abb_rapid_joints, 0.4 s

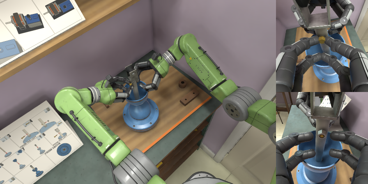R joints 6 -9 66 53 107 -113 49, 557 -13 1147, 17 92 -35, 98 -14 12, 27, tips 18 -21 131, 18 21 131, -18 21 130, -18 -20 130. L joints 5 4 77 26 107 -132 46, 564 34 1156, -1 -84 -55, -97 14 -19, 6, tips 19 11 146, 18 -11 146, -18 -6 145, -18 3 145. Torso joints 812. Base. Camera 130 231 1786, 50 -28 -82, -63 -77 -12
T_ROB_R: MoveAbsJ [6.2,-9.3,65.9,52.6,106.7,-113.1,49.0], vmax, fine, tool0;
T_ROB_R: g_MoveTo 26.8;
T_ROB_R: Set_thumb [18.2,-21.5,130.6];
T_ROB_R: Set_index [18.4,21.4,130.5];
T_ROB_R: Set_middle [-18.4,20.7,130.4];
T_ROB_R: Set_ring [-18.4,-20.4,130.3];
T_ROB_L: MoveAbsJ [5.5,3.9,77.3,26.0,107.1,-131.6,46.3], vmax, fine, tool0;
T_ROB_L: g_MoveTo 6.1;
T_ROB_L: Set_thumb [18.7,10.6,145.6];
T_ROB_L: Set_index [18.4,-11.5,145.9];
T_ROB_L: Set_middle [-18.4,-5.8,145.0];
T_ROB_L: Set_ring [-18.4,3.4,145.4];
Set_torso [811.5];
Set_base [0.0,0.0,0.0];

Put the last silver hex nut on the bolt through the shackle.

T_ROB_R: MoveAbsJ [6.6,-10.3,70.0,53.8,103.6,-117.8,54.9], vmax, fine, tool0;
T_ROB_R: g_MoveTo 26.6;
T_ROB_R: Set_thumb [18.2,-22.0,130.6];
T_ROB_R: Set_index [18.4,21.2,130.5];
T_ROB_R: Set_middle [-18.4,20.4,130.2];
T_ROB_R: Set_ring [-18.4,-20.3,130.2];
T_ROB_L: MoveAbsJ [5.5,3.9,77.3,26.0,107.1,-131.6,46.4], vmax, fine, tool0;
T_ROB_L: g_MoveTo 0.0;
T_ROB_L: Set_thumb [18.7,-16.5,129.5];
T_ROB_L: Set_index [17.4,29.5,116.9];
T_ROB_L: Set_middle [-18.4,31.8,116.9];
T_ROB_L: Set_ring [-18.4,-34.3,115.3];
Set_base [0.1,0.0,0.0];
